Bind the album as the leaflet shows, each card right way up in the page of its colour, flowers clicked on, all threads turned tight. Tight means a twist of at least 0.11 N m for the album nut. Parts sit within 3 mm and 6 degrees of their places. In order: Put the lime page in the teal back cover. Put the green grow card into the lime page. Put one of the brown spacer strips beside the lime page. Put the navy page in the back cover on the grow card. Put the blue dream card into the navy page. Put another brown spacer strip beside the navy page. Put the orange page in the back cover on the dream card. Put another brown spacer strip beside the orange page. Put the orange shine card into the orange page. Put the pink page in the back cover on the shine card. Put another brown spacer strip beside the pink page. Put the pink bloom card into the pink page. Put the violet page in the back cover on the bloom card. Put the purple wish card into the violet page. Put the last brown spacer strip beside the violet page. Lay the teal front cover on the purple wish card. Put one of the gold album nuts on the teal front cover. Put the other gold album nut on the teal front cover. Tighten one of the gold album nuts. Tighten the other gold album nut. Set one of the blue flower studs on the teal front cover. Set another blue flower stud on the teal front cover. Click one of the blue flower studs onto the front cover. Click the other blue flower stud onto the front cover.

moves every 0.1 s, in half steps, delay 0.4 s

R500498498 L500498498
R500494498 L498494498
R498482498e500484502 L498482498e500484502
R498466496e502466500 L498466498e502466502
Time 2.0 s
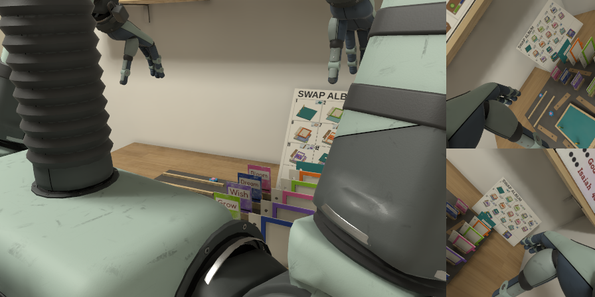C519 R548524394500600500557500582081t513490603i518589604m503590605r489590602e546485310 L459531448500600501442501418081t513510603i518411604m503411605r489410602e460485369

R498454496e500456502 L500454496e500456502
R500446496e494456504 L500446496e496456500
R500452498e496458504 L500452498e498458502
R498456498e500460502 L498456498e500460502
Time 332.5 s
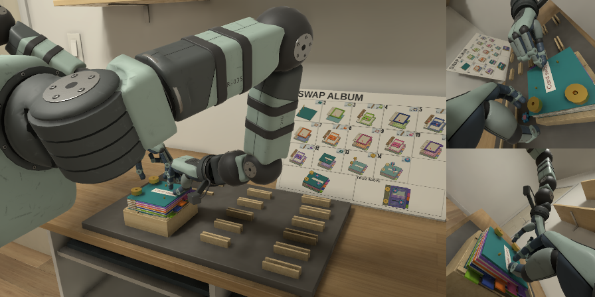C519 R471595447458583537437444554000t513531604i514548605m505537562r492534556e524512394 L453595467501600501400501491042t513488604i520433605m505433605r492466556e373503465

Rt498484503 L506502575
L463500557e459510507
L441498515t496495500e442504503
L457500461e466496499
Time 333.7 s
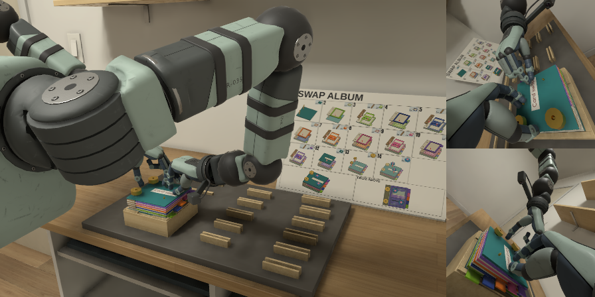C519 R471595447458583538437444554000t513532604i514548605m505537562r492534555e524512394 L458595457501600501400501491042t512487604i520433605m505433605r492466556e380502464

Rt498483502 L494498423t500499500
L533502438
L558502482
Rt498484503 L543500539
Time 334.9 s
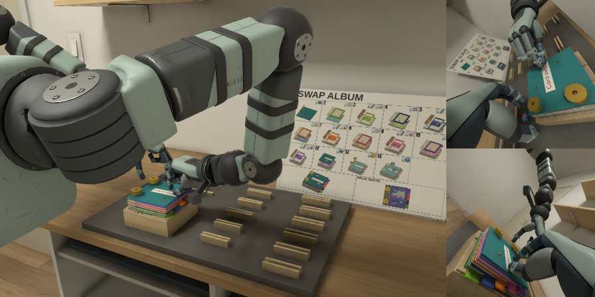C519 R471595447458583537437444554000t513532604i514548605m505537562r492534555e524512394 L453595467501600501400501491043t513489605i520433605m505433605r492466556e373503465

L506500575
L463498557
L441498515
L457500459e466496499
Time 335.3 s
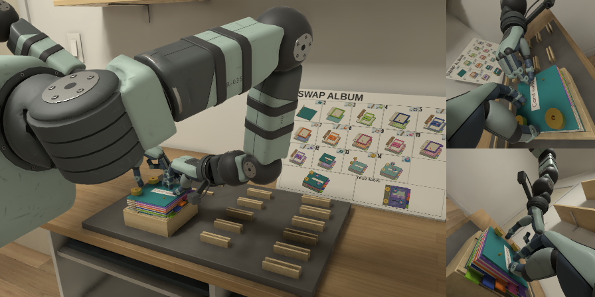C519 R471595447458583538437444554000t513532604i514548605m505537562r492534555e524512394 L458595457501600501400501491043t513488605i520433605m505433605r492466556e380501464

L494498423e504498498
L533500438
L558502480
L543500537
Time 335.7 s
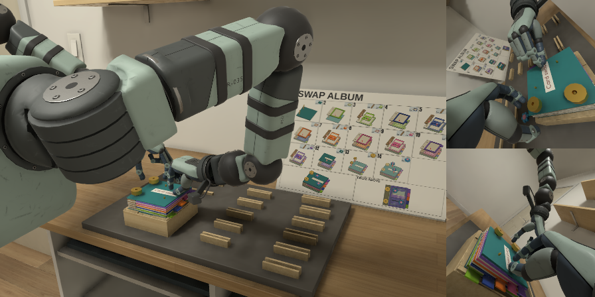C519 R471595447458583537437444554000t513532604i514548605m505537562r492534555e524512394 L453595467501600501400501491043t513489605i520433605m505433605r492466556e374502464

L506500575
L463500557
L441498515
L457500461
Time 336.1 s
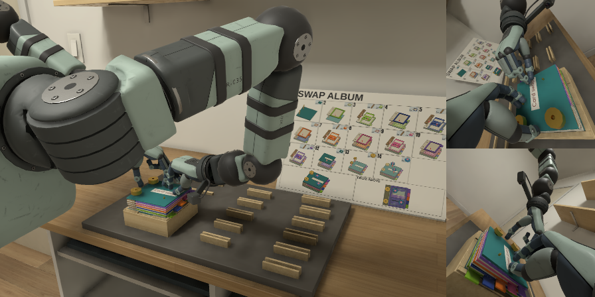C519 R471595447458583538437444554000t513532604i514548605m505537562r492534555e524512394 L458595457501600501400501491043t513488605i520433605m505433605r492466556e380502464

L494498423
Rt498483502 L533500438
L558502482
L543500537
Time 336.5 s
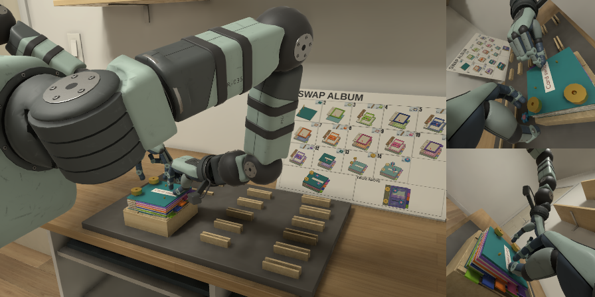C519 R471595447458583537437444554000t513532604i514548605m505537562r492534555e524512394 L453595467501600501400501491043t513489605i520433605m505433605r492466556e373503465

L506500573e489518509
L463498557
L441498515
L457500459
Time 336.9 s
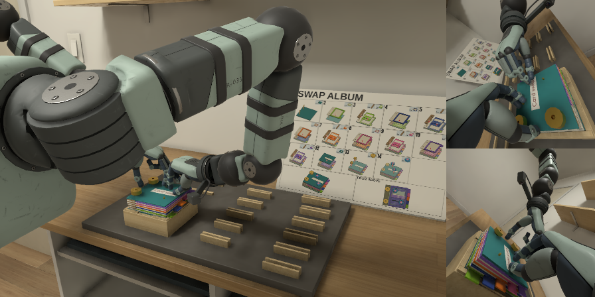C519 R471595447458583538437444554000t513532604i514548605m505537562r492534555e524512394 L458595457501600501400501491043t513488605i520433605m505433605r492466556e380501464

Rt498484503 L494498423
L533500438
L558502480
L543500537
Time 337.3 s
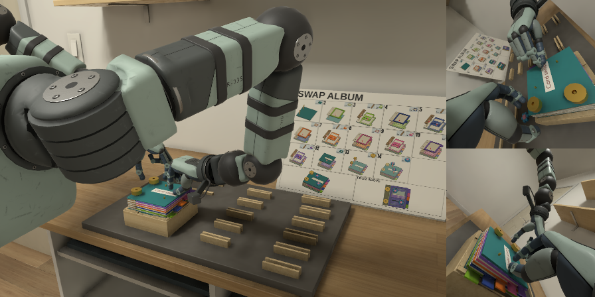C519 R471595447458583537437444554000t513531604i514548605m505537562r492534555e524512394 L453595467501600501400501491043t513489605i520433605m505433605r492466556e373503465

Rt499484503 L506500575
L463500557e457512509
L441500515e444502504
L457500461e468494498
